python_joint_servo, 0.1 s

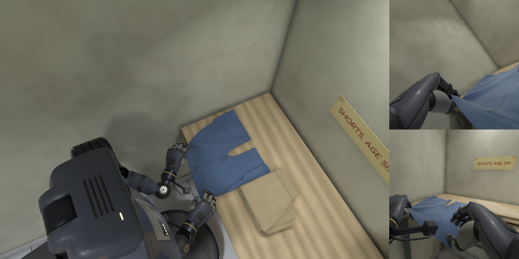R joints -42 0 -33 117 -48 -9 64, 286 60 844, 39 59 -70, 90 -10 42, 27, tips 15 26 124, 21 68 125, 4 68 125, -13 69 122, -28 70 109. L joints -20 31 -44 106 -89 -85 118, 362 275 830, 73 39 -55, -41 -39 -82, 0, tips 15 -39 125, 21 -52 126, 2 -47 125, -12 -47 122, -27 -49 110. Torso joints 754. Base. Camera 204 -183 1916, 19 42 -89, 82 -56 -9
right.servo_j([-0.739, 0.005, -0.582, 2.041, -0.837, -0.157, 1.120])
right.gripper.move(0.027)
right.move_thumb(0.015, 0.026, 0.124)
right.move_index(0.021, 0.068, 0.125)
right.move_middle(0.004, 0.068, 0.125)
right.move_ring(-0.013, 0.069, 0.122)
right.move_little(-0.028, 0.070, 0.109)
left.servo_j([-0.353, 0.542, -0.770, 1.842, -1.550, -1.476, 2.063])
left.gripper.move(0.000)
left.move_thumb(0.015, -0.039, 0.125)
left.move_index(0.021, -0.052, 0.126)
left.move_middle(0.002, -0.047, 0.125)
left.move_ring(-0.012, -0.047, 0.122)
left.move_little(-0.027, -0.049, 0.110)
torso.move(0.754)
base.move(0.000, 0.000, 0.000)

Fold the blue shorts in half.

right.servo_j([-0.592, 0.221, -0.729, 2.176, -0.703, -0.444, 1.097])
right.move_ring(-0.013, 0.068, 0.122)
right.move_little(-0.028, 0.071, 0.109)
left.servo_j([-0.351, 0.539, -0.771, 1.839, -1.549, -1.475, 2.060])
left.move_thumb(0.020, -0.076, 0.106)
left.move_index(0.019, -0.029, 0.115)
left.move_middle(0.005, -0.037, 0.120)
left.move_ring(-0.012, -0.048, 0.122)
